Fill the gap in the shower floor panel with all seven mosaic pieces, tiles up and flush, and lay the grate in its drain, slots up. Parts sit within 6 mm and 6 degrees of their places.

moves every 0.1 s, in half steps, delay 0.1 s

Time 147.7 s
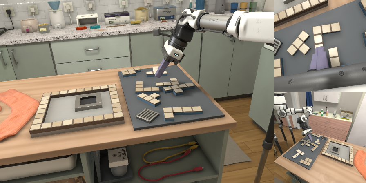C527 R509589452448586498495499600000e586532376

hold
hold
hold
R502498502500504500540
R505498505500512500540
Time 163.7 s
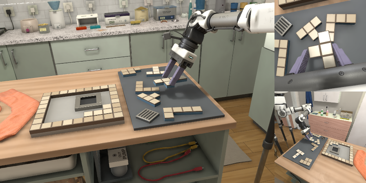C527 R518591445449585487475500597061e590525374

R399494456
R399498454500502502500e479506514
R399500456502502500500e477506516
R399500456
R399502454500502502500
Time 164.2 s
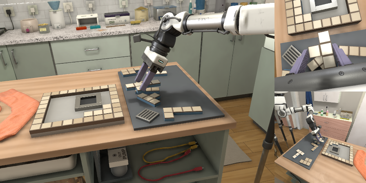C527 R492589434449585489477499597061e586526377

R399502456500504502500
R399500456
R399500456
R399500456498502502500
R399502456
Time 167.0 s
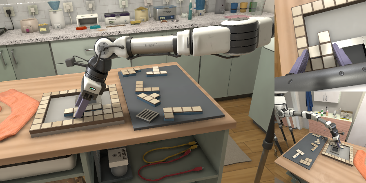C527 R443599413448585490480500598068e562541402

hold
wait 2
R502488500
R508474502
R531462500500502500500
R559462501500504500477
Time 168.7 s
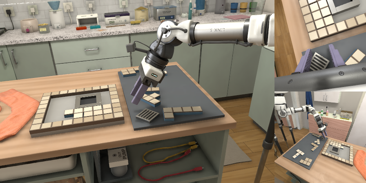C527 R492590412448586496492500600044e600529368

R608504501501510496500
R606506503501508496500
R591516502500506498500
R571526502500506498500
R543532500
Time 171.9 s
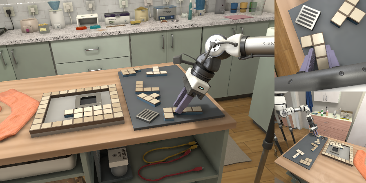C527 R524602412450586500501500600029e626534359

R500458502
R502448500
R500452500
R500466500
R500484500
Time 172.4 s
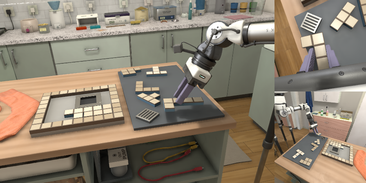C527 R524592412450586500501500600029e627527359

R500492500
R500498500
hold
hold
B505504500
B514511500
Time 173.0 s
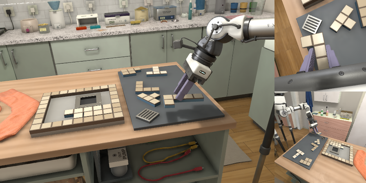C527 R524590412450586500501500600029e627526359

B524520500
B534527500
B541533500
B547537500
B549540500
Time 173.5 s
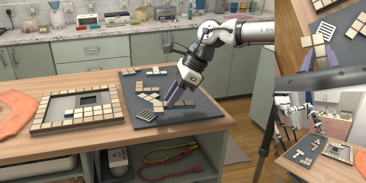C527 R514589400450586500501501600029e616526347

B551541500
R500500500 B549540500
B546537500
B540532500
B533526500
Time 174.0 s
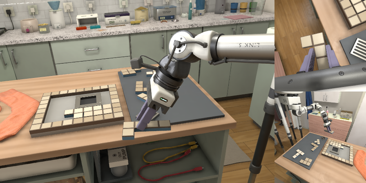C527 R492590374450586500501500600029e595526322

B524519500
B514511500
hold
hold
hold
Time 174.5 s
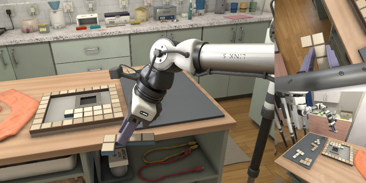C527 R483590364450586500501500600029e585526311

hold
hold
hold
hold
R498500510500504500500
R494500521500510500500
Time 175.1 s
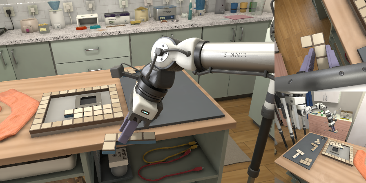C527 R483590364450586500501500600029e586526311

R488500540500520500500
R482500558500528500500
R478500571500534500500
R477500577500538500500
R476498579500538500500
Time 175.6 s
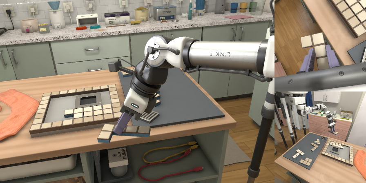C527 R480590376451587509520501598029e578527313

R478498579500538500500
R478500579502538500500
R478500579502538500500
R478500579500538500500
R478500579500538502500
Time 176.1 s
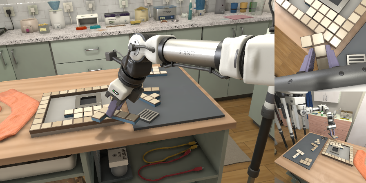C527 R474590396457587526552500586029e563529317

R476500579500538502500
R479500577500540500500
R479498577500540500500
R479498577500538500500
R479498577502538500500
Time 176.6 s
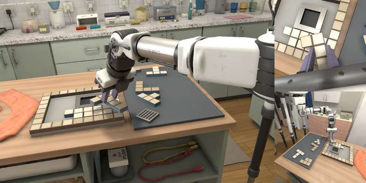C527 R469590417468587538578501563029e547533326

R479500577502538500500
R479500577500538500500
R479502577500536502500
R482510570500534502500
R484518558500528500500
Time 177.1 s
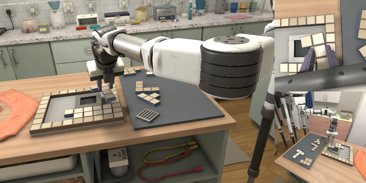C527 R464590437483587547594501533029e532537340

R491524535500518500500
R495526515
R500516502
hold
hold
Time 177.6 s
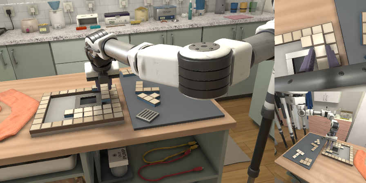C527 R461596445489587548598501519029e526542347

hold
R500504498
R500508498
R500512498
R500512500
R500512500
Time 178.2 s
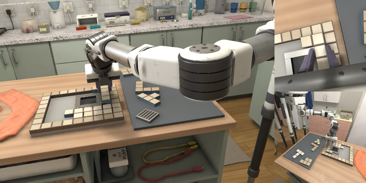C527 R462597445489587548598501519029e526542347

R500510500
hold
hold
hold
R500500500500500498510
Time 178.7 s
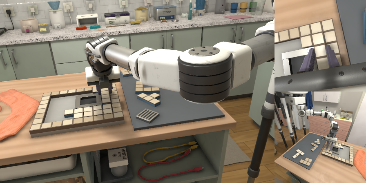C527 R462599445489587548598501520029e526543347

R500500500500500498506
hold
hold
hold
hold
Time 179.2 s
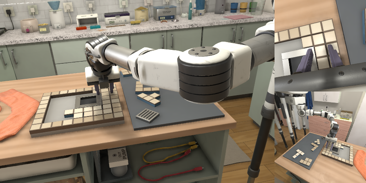C527 R462599445490587549598500520035e526544347

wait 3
R502486500
R510470500500498500500
R538460493500486500500
R570462487500474500540
R595474484500466500540
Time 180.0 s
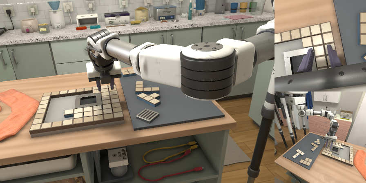C527 R465594445488587548597500523035e528540344

R607488483500462500540
R612498481500460500540
R612502481500460498538e549474461
R603512484500464498500e539490469
R588522487500470498500
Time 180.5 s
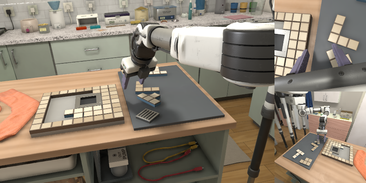C527 R491591440473587542584501554067e541529331

R556530493500480498500
R525530497500490500500
R506520499
hold
hold
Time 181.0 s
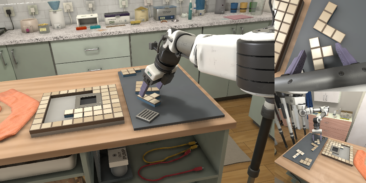C527 R504597438466586538575500566076e544532328

hold
R500506500
R500512500
R500516502
R500516502
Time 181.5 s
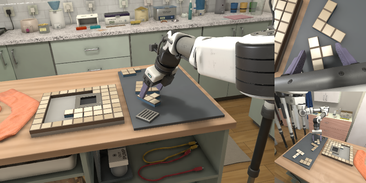C527 R504599438467586538575500566076e544532328

R500516500
R500512498
R500506500
hold
hold
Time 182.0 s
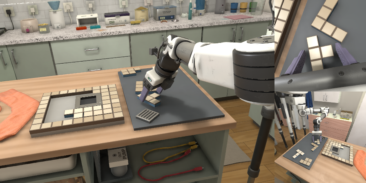C527 R504601438467586538575500566076e544535328

R500500500500500498460
R500500500500500498460
R498500500500500500460
hold
R500500500500500500460
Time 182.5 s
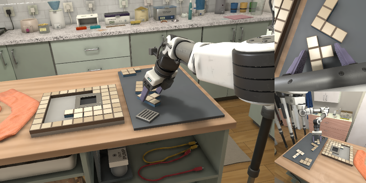C527 R504601438467587538575500566064e544535328

R500500500500500500490
R500500500500500500490
R500500500500500500490
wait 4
R500486500
R496472497500498500500
R474456489500490500500
R447448479500480500500
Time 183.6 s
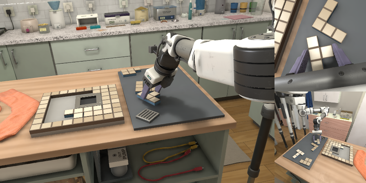C527 R504599438467587538575500566061e544533328

R420456470500470500500
R407472467500464500500
R398488461500462500500
R396494461500462502500e478494518
R398498461500460502500e473496523
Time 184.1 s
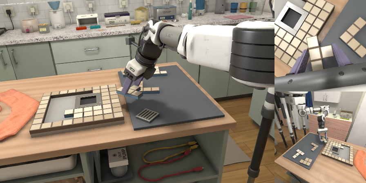C527 R484590430459587528555499583061e542529330

R400500462500460502500e470498527
R400502462500462500500
R398500459500462500500
R400500462500460502500
R400500462500460502500
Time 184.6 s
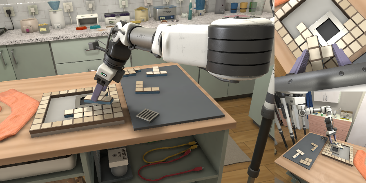C527 R457590421452587513524499597061e534529337

R400500462500462502500
R401502462500462500500
R411510466500464502500
R424520471500470502500
R454528483498482502500
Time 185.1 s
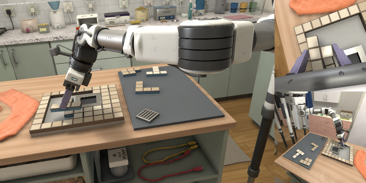C527 R432590411450586496489499599061e524531349

R481526492
R498516500
hold
hold
hold
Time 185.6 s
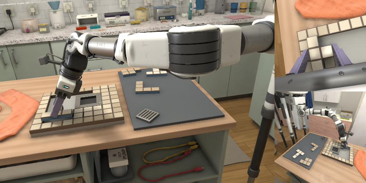C527 R426595409450586491481500598061e522534353

R500504500
R500508500
R500512500
R500514500
R500512500
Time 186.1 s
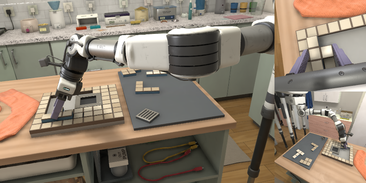C527 R426597409450586491482500598061e521534353

R500510500
hold
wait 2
R500500500500500500510
R500500500500500500506
hold
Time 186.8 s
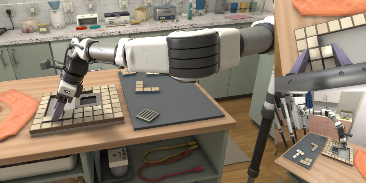C527 R426599409450586491482500598061e521536353

hold
hold
hold
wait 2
R502488502
R505474507
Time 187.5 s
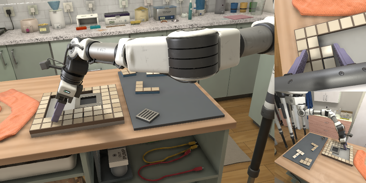C527 R426599409450586491482500598067e521536353

R519462530
R534460556500498500509
R546472578
R552484590500498502500
R555496594
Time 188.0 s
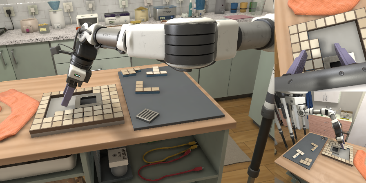C527 R433591422450586491481499598076e520531356

R557498595500498500500
R557500595500498500500
R556500597500498502500
R557500595500498502500
R557500595
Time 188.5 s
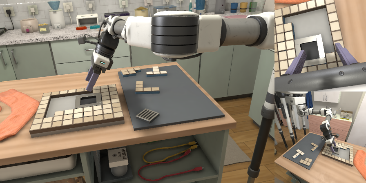C527 R448590446448585490479499598076e515529368

R555500594500498500500
R557500595500498500500
R557500595500498502500
R557500595500498502500
R556500597
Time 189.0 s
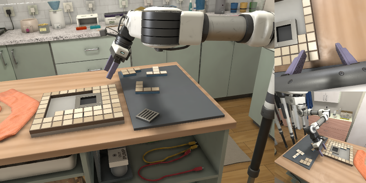C527 R463590471447584489477499597076e510529386

R556500597500498500500
R557500595
R555504592500498502500
R547514581
R537524562
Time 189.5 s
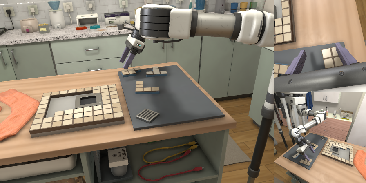C527 R478591495447584488476499597076e509531409

R521528537
R509526516
R502518502
hold
R500500500
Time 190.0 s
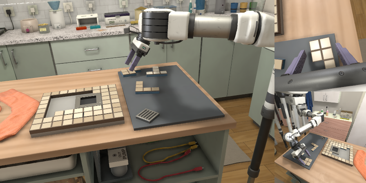C527 R482596501447584488476499597076e511534419

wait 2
R500500500
R500502500
R500508500
R500514500
R500518500500498502500
R500518500
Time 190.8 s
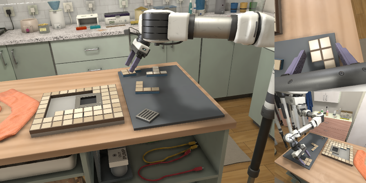C527 R482598502447584488476498597076e511535419

R500514500500500500500
R500510500
hold
hold
R500500500500500500460
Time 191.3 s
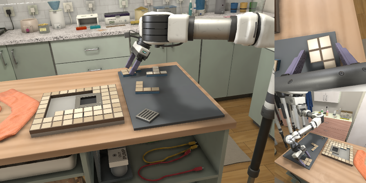C527 R482601502446584488475498597076e511537419

R500500500500500500460
R500500500500500500460
hold
R500500500500500500460
R500500500500500500490
R500500500500500500490
R500500500500500500490
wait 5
R500486500
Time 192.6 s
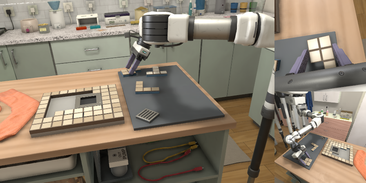C527 R482601502446584488475498597061e511537419

R496470497500502500500
R483454484500512500500
R467446469500522500500
R456456457500532500500
R449474451500536500500
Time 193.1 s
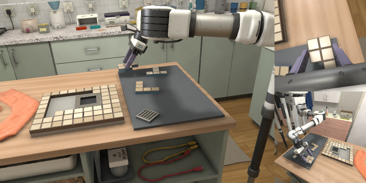C527 R478592498445584493486499599061e510532413

R445490448500538500500
R443496448500538500500
R445500446500540500500
R447500447500540498500
R447500449502540498500
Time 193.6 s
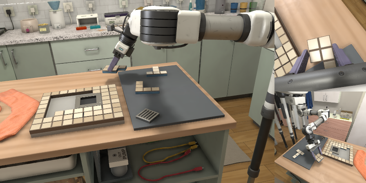C527 R464590484446584512521499598061e509530390

R445498448502538500500
R447500447500538500500e517502436
R447500447500540500500
R447500449500540500500
R447500449500540500500
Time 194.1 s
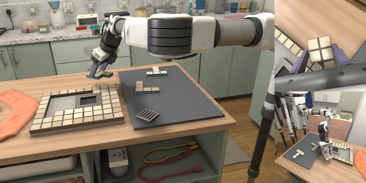C527 R450590471454584529553499585061e513531372

R449498449500540502500
R449498447500540502500
R449500447500540500500
R447500447500540500500
R447500447500540502500
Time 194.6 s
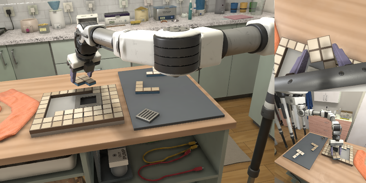C527 R436590458467584543579499561061e516537364

R447500447500540502500
R447498447500540502500
R449502449500538502500
R454510452500536502500
R461520458500532502500
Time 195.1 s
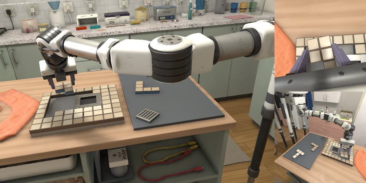C527 R422590444483584551595500531061e513544371

R475526473500520502500
R490526490
R498518498
hold
hold
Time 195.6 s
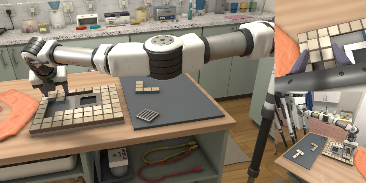C527 R418595439489584553598500519061e511546381

hold
R500502500
R498506500
R498510500
R500514500
R502512500
R500510498
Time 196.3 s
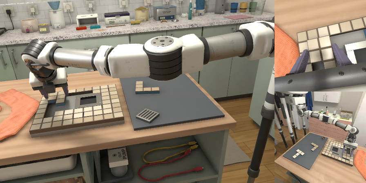C527 R418597439489584553598500520061e511547382

hold
R500502500
hold
hold
R500500500500500500510
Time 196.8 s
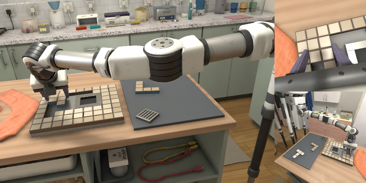C527 R418599439489584553598501520061e511548381

R500500500500500500506
hold
hold
hold
hold
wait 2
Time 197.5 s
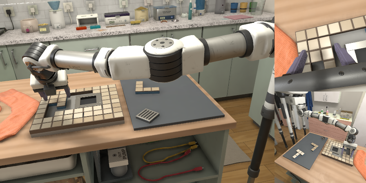C527 R418599439489584553598501520071e511548381

hold
hold
R500488500
R504474501498498500500
R524462505498488500500
R546460507498478500477
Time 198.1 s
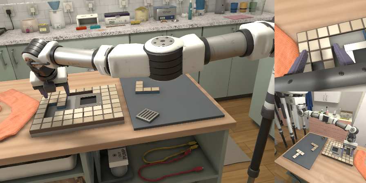C527 R418595440488585552598501521067e511547381

R565472511500470498500
R577486513500464498500
R582496516500462498500
R584498517500462498500
R584498517498462498500
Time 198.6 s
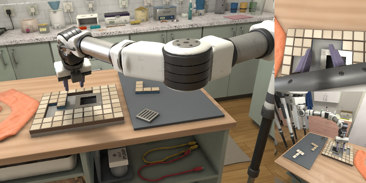C527 R436591442474585546587500549044e519542357

R584500517498462498500
R582500516500462498500
R583502514500460498500
R581500514500460498500e510472490
R581500514500460498500e505484495
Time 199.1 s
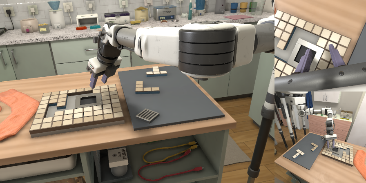C527 R458591446460585535566500575044e526532347

R581500514500460498500e500484502
R583500514500460498500e494484511
R583500514498462498500
R583500514498462498500
R581500514500460498500
